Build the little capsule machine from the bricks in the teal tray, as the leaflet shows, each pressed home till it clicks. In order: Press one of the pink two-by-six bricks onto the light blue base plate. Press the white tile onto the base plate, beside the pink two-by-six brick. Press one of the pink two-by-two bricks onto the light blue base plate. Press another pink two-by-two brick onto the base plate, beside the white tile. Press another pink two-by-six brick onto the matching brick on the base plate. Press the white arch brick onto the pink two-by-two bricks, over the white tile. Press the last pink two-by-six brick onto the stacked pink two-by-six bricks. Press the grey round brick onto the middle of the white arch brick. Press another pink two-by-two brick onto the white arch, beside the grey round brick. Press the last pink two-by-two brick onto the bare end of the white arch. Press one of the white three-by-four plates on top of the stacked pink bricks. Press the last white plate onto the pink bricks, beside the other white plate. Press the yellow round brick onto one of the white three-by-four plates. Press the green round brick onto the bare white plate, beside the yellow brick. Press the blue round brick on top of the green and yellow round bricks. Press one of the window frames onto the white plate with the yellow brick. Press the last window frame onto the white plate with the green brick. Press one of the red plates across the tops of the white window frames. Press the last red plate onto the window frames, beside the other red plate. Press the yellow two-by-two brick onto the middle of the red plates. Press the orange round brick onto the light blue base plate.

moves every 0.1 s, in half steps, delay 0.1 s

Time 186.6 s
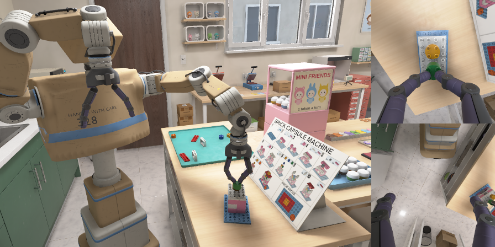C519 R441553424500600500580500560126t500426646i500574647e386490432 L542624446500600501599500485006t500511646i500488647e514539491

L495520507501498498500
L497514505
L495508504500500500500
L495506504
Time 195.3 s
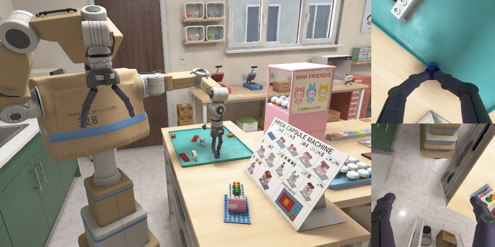C519 R441553424500600500580500560126t500426646i500574647e386490432 L535641538500600501554499584006t500510646i500487647e519550581

L497480420497488501500
L501480425499488502500
L504478425500488500500
L506478424500488500500e529488427
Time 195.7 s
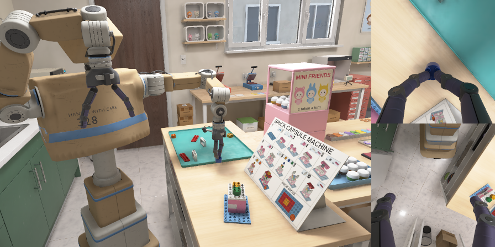C519 R441553424500600500580500560126t500426646i500574647e386490432 L535638522500600500547500588006t500510646i500487647e525550570

L508478422500488500500e525480425
Re505504503 L508478425498488499500e519472423
L507478427498488499500e513468426
L508476425500488500500e508464418
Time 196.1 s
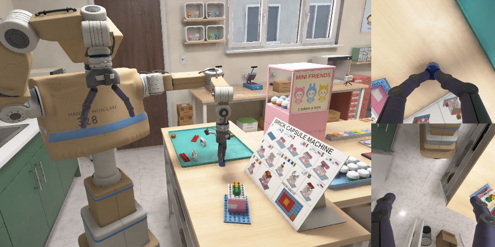C519 R441553424500600500580500560126t500426646i500574647e385490432 L538633503500600500538500593006t500510646i500487647e532544550

L508476425500490500500e504470420
L509476424498490499500e499478421
L506478424498490499500
L505478423498490499500
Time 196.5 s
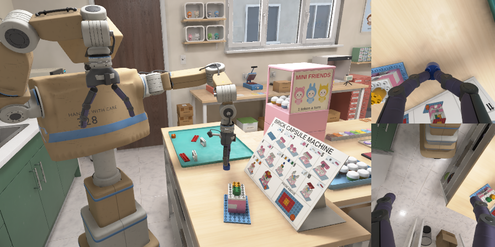C519 R441553424500600500580500560126t500426646i500574647e385490432 L540629489500600500531500595006t500510646i500487647e532539537

L502478423498490499500e483478415
L500478422500490500500
L500476422499490497500
L501478425499490497500
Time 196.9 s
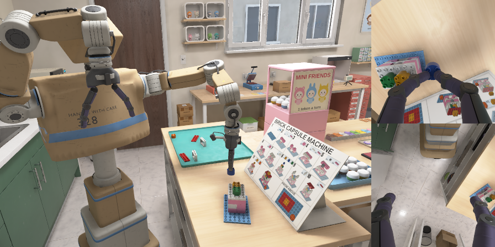C519 R441553424500600500580500560126t500426646i500574647e386490432 L541625469499600500522500597006t500510646i500487647e528535516

L500482430498492499500
L499488438498494499500
L500494451498496499500
L498502467
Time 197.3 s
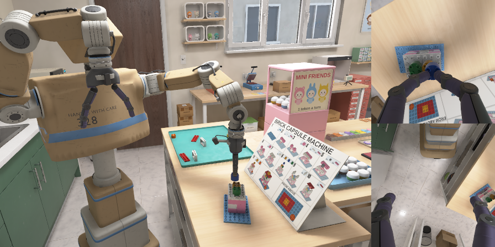C519 R441553424500600500580500560126t500426646i500574647e386490432 L542622456500600500517500599006t500510646i500487647e522535504

L496506481498498499500
L496502492
hold
hold
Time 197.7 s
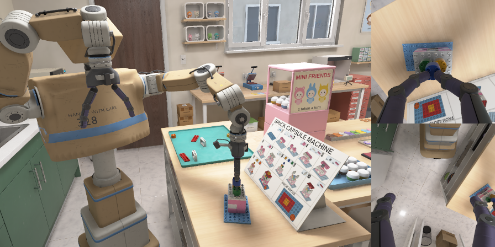C519 R441553424500600500580500560126t500426646i500574647e386490432 L543623451500600499515501599006t500510646i500487647e519537498

L496496502501500498500
hold
L497498501
L497504501502500501500
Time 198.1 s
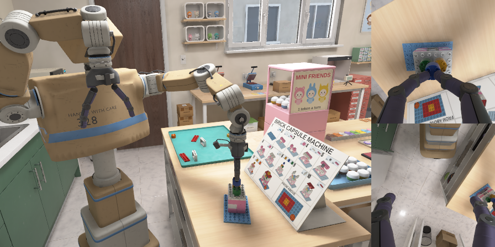C519 R441553424500600500580500560126t500426646i500574647e386490432 L543623451500600500515500599006t500510646i500487647e519537497

L496506502503500502500
L496504502
L496502502
L496502502501500498500
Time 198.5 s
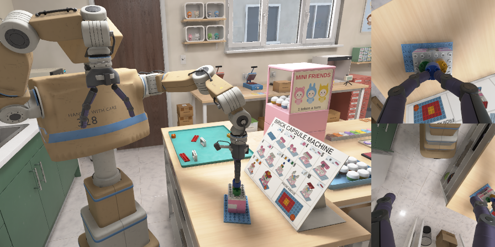C519 R441553424500600500580500560126t500426646i500574647e386490432 L543625450499600502516499599006t500510646i500487647e518539495

L496506502
L496516502
L496522502t500491496i500514494
L496518502t500490495i500516493
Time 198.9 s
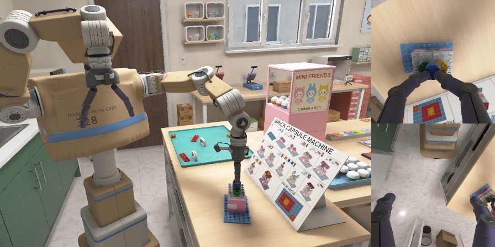C519 R440553425500600500580500560126t500426646i500574647e386490432 L543626450500600502515498599006t500510646i500487647e517540495

Lt500488494i500518492
Lt500486494i500520491
Lt500484493i500522490
Lt500485493i500521490
L498512503t500491496i500514494
L498510503t500500499i500504499
L496502502t500505500i500498500
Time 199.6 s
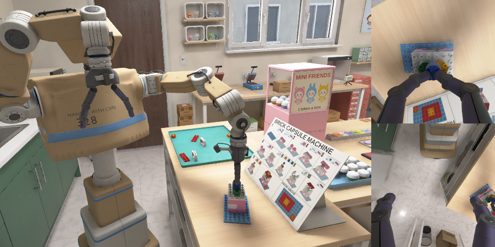C519 R440553424500600500580500560126t500426646i500574647e386490432 L543627450500600502515498599006t500511646i500488646e517541494

L497492505i500497501
L496472509t500505501i500496501
L495462525501498498500t500511501i500489501
L491476562501494498500t500520500i500479500
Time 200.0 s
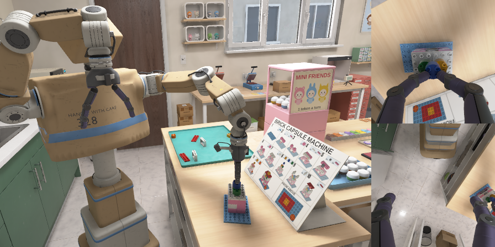C519 R441553424500600500580500560126t500426646i500574647e386490432 L543625451500600502516498599013t500515646i500486647e518539495

L488496594500494500500t500528500i500470500e554488598
L488518611499492502500t500522500e550500613
L486536622501490503500e541514613
L483540619502490501500
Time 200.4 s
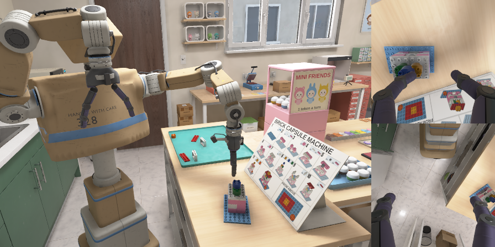C519 R441553425500600500580500560126t500426646i500574647e386490432 L541625472500600502510498600071t500545646i500457647e530537523

L478538619500488500500
L473534623499488502500
L469532622501488503500
L466528623502488501500
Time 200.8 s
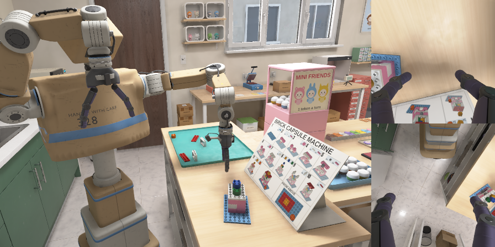C519 R441553424500600500580500560126t500426646i500574647e385490432 L538633495500600501502499600076t500547646i500454647e532541542

L463522620502486501500
L458514620502486501500
L455508620500488500500
L455504617500488500500
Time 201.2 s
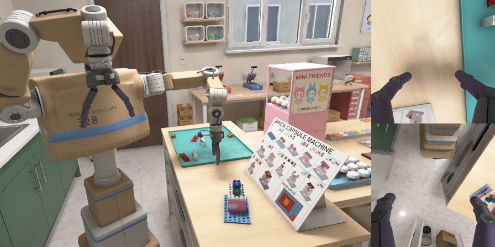C519 R441553424500600500580500560126t500426646i500574647e386490432 L530638521500600501492499600076t500547646i500454647e526548569

L459502618502486501500e419518609
L467500621502486501500e408494601
Re503502502 L475498627502488501500e400468588
L486496629500488500500e400448570
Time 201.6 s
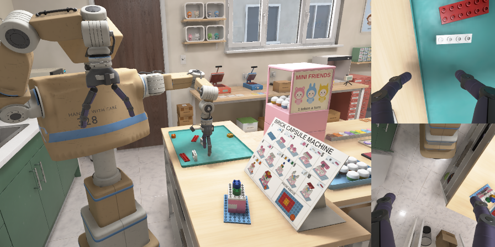C519 R441553424500600500580500560126t500426646i500574647e386490432 L521640548499600500482499598076t500547646i500454647e507552594

L495496626501488498500e407456553
L500496626501490498500
L501496625501490498500
L499496607501492498500
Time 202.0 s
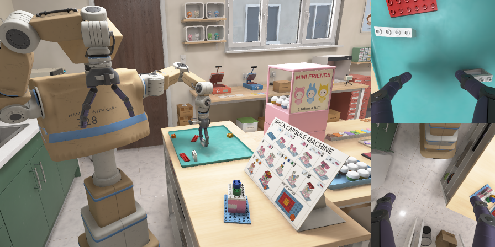C519 R440553424500600500580500560126t500426646i500574647e386490432 L520639579499600500473500596076t500547646i500454647e482542608

L498498587501494498500
L498498559
L498496535
L497496515502498501500
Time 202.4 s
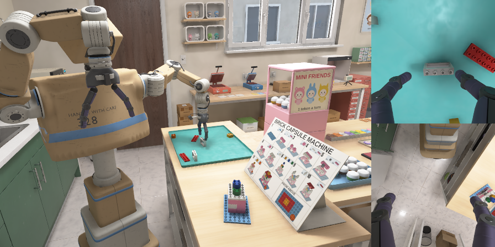C519 R440553424500600500580500560126t500426646i500574647e386490432 L520639596500600500470500595076t500547646i500454647e476540609

hold
hold
L498512499
L499526497499500497500e503524502
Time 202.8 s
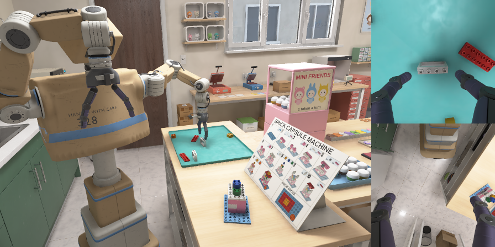C519 R441553424500600500580500560126t500426646i500574647e386490432 L520639597499600501469499595076t500547646i500454647e477540609

L501530498
L498524499t500495500i500505500
L497516501
L497508501
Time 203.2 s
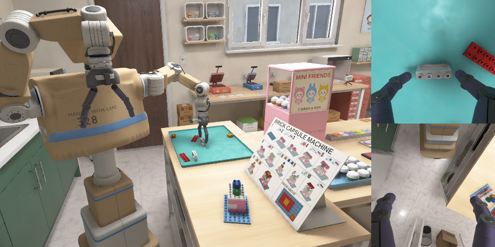C519 R441553424500600500580500560126t500426646i500574647e386490432 L520646597500600500469500595072t500544646i500456647e478545609

Lt500496500i500505500
Lt500496500i500505500
Lt500495500i500505500
Lt500495500i500505500
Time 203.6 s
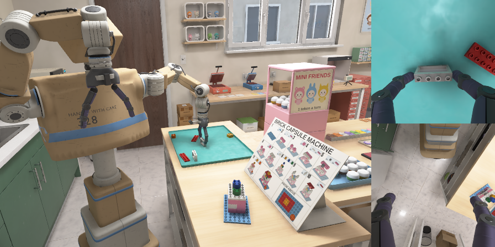C519 R440553424500600500580500560126t500426646i500574647e386490432 L520647597500600500469500595063t500540646i500461647e478545609

Lt500495499i500507499
Lt500487497i500520496
Lt500479495i500532491
Lt500478495i500534490
L498494499t500476494i500535489
L500482493500502500500i500535490
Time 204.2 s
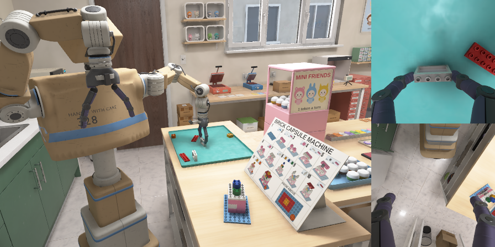C519 R441553424500600500580500560126t500426646i500574647e386490432 L520647597500600501469500595057t500537646i500463646e478545609

L501470481500504500500
L507472449500514500500
L511480415500526500500
L517490392500536500500e560512481
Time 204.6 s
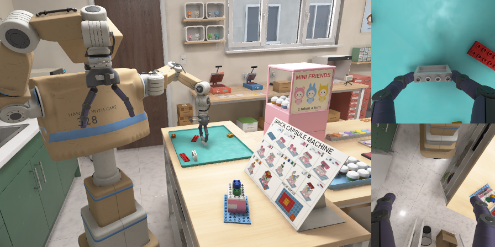C519 R440553424500600500580500560126t500426646i500574647e386490432 L522642589500600501476499597057t500537646i500463646e483543608

L518496386499542502500
L518498383499546502500
L516496382498550499500
L516494387498552499500
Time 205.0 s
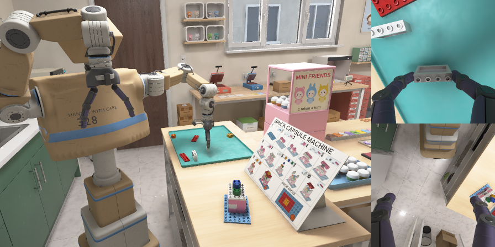C519 R441553424500600500580500560126t500426646i500574647e386490432 L526642567500600501504499600057t500537646i500463646e496545602

L517492385499554502500
L517490385499556502500
L516488389498554499500
L516484389498556499500
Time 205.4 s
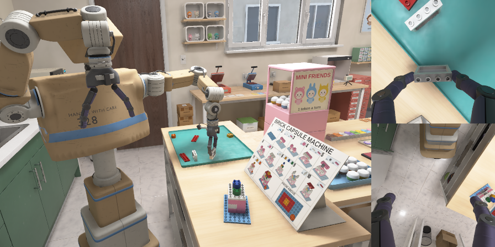C519 R441553424500600500580500560126t500426646i500574647e386490432 L530641541500600500544500590057t500537646i500463646e515548586

L516482389498556499500
L516478389500554500500e550506396
L515476391500554500500e541492395
L515472391498554499500e531476395
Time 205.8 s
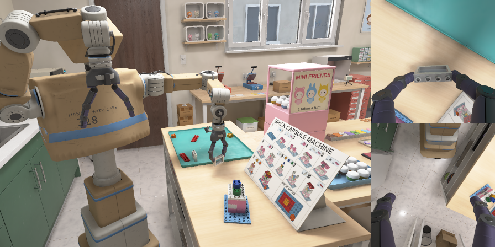C519 R441553424500600500580500560126t500426646i500574647e385490432 L535638517500600500577501563057t500537646i500463646e527551565

Re504502501 L515470391499554497500e522462388
L516466389499552497500e509448382
L518464390498550499500e498450384
L519462389498548499500e488460384
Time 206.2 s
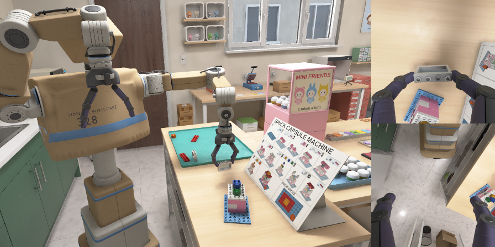C519 R441553424500600500580500560126t500426646i500574647e385490432 L539631489500600500597500523057t500537646i500463646e532541535

L516464389498544499500
L511470403499536497500
L509474421499528497500
L506482446498520499500
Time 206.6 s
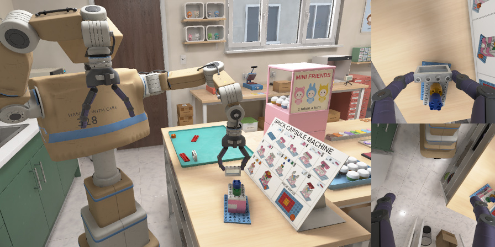C519 R441553424500600500580500560126t500426646i500574647e386490432 L543624467500600500600500492057t500537646i500463646e527536513

L503488468498512499500
L499492487
hold
L497496501
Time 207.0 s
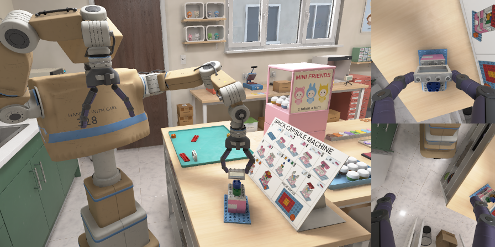C519 R441553424500600500580500560126t500426646i500574647e386490432 L545623460500600500599500484057t500537646i500463646e525536508

hold
L496500502
L495508504
L495518507
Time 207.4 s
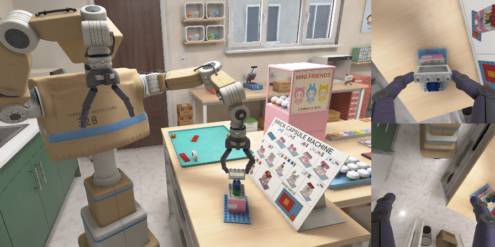C519 R441553424500600500580500560126t500426646i500574647e385490432 L545623460500600499599500485057t500537646i500463646e525536508

L495522504
L494522501
L496514499
L497508501
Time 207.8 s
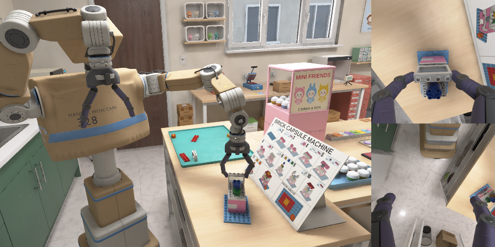C519 R441553424500600500580500560126t500426646i500574647e386490432 L544629461500600499599500485057t500537646i500463646e525539508

L497504501
L497506501
L496514502
L496522502
